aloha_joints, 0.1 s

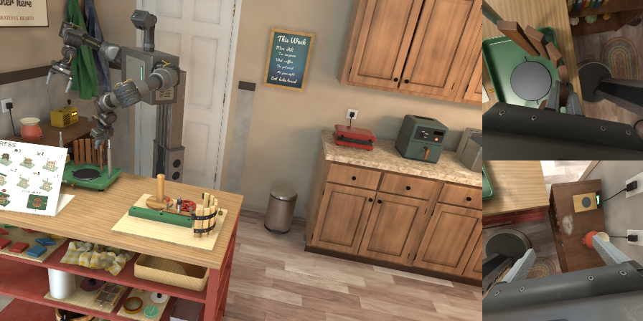R joints 119 53 -107 139 -84 -4 -46, 447 -340 387, 33 -7 -94, 61 -75 27, 110. L joints 85 32 -117 123 -45 -23 -86, 408 121 165, 9 -35 -93, -97 -25 -1, 12. Torso joints 928. Base. Camera 1130 1862 908, -67 -63 -38, -72 68 13
[1.480, 0.556, -2.036, 2.141, -0.780, -0.394, -1.498, 0.11, 2.074, 0.924, -1.863, 2.424, -1.463, -0.064, -0.810, 1.00, 0.928, 0.000, 0.000, 0.000]

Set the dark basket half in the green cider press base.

[1.470, 0.570, -2.037, 2.120, -0.768, -0.389, -1.530, 0.00, 2.074, 0.926, -1.863, 2.424, -1.463, -0.064, -0.811, 1.00, 0.928, 0.000, 0.000, 0.000]
